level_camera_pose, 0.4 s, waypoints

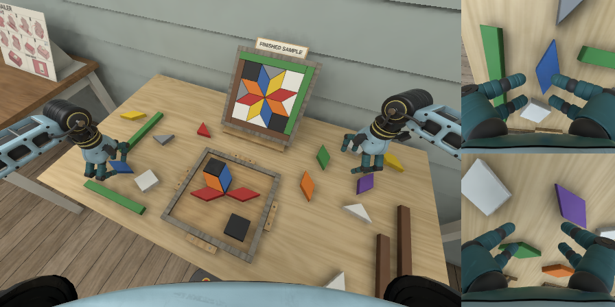R 395 514 333, -1 100 -1, 4 -1 -100, 65, tips 19 -41 125, 19 41 125, -19 41 125, -19 -41 125. L -367 529 315, 0 100 -1, 27 1 96, 31, tips 19 24 109, 19 -23 109, -19 -23 109, -19 24 109. Base. Head 0 55. Camera 568, 0 82 57, 100 0 0
R599628333499600499504499400065t500500500i500500500m500500500r500500500 L408632329500600499527501596031t500500500i500500500m500500500r500500500 B500500500 E500500

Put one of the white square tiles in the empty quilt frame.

R611631351500600500436500423065t500501500 L407634333500600500538500593031t500500501
